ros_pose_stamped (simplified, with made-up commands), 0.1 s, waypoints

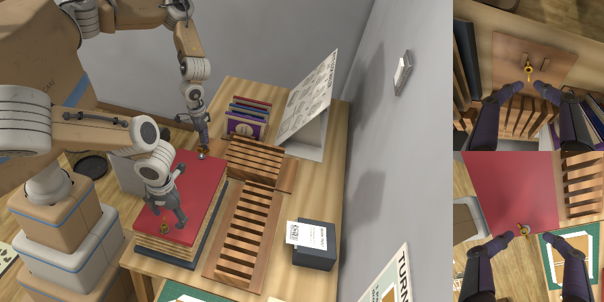R 420 -33 186, -1 11 -99, 97 -22 -3, 49, tips 0 -33 146, 0 33 147. L 364 388 61, 21 7 -97, -32 95 0, 16, tips 0 17 146, 0 -16 147. Base. Camera 680 -473 914, -19 69 -69, 94 32 6
right_pose: {position: {x: 0.4200, y: -0.0330, z: 0.1863}, orientation: {x: -0.781, y: -0.622, z: -0.033, w: 0.047}}
right_gripper: {position: 0.0493}
right_thumb: {thumb_x: 0.0000, thumb_y: -0.0333, thumb_z: 0.1461}
right_index: {index_x: 0.0000, index_y: 0.0326, index_z: 0.1471}
left_pose: {position: {x: 0.3636, y: 0.3881, z: 0.0607}, orientation: {x: -0.163, y: 0.980, z: 0.018, w: 0.112}}
left_gripper: {position: 0.0159}
left_thumb: {thumb_x: 0.0000, thumb_y: 0.0165, thumb_z: 0.1459}
left_index: {index_x: 0.0000, index_y: -0.0160, index_z: 0.1467}
base: {forward: 0.0000, left: 0.0000, turn_left: 0.000}

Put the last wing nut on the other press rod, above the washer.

right_pose: {position: {x: 0.4201, y: -0.0332, z: 0.1864}, orientation: {x: -0.783, y: -0.619, z: -0.034, w: 0.047}}
right_gripper: {position: 0.0498}
right_thumb: {thumb_x: 0.0000, thumb_y: -0.0336, thumb_z: 0.1462}
right_index: {index_x: 0.0000, index_y: 0.0329, index_z: 0.1471}
left_pose: {position: {x: 0.3658, y: 0.3890, z: 0.0448}, orientation: {x: -0.158, y: 0.981, z: 0.018, w: 0.107}}
left_gripper: {position: 0.0167}
left_thumb: {thumb_x: 0.0000, thumb_y: 0.0172, thumb_z: 0.1459}
left_index: {index_x: 0.0000, index_y: -0.0162, index_z: 0.1468}
